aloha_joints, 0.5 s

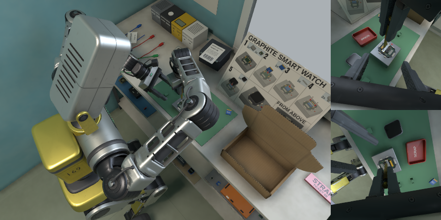R joints 117 0 -117 82 -58 70 161, 429 51 126, 0 0 -100, 100 -2 0, 8. L joints 94 67 -111 138 -132 31 -142, 385 96 104, 47 -63 -62, -80 -59 0, 70. Torso joints 303. Base. Camera 90 -458 1017, 22 45 -86, 85 -52 -5
[1.644, 1.166, -1.936, 2.414, -2.307, 0.537, -2.470, 0.63, 2.037, -0.008, -2.039, 1.431, -1.006, 1.222, 2.814, 0.08, 0.303, 0.000, 0.000, 0.000]

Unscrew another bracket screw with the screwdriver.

[1.645, 1.166, -1.936, 2.414, -2.306, 0.537, -2.470, 0.63, 2.042, -0.009, -2.035, 1.428, -1.002, 1.229, 2.812, 0.00, 0.303, 0.000, 0.000, 0.000]
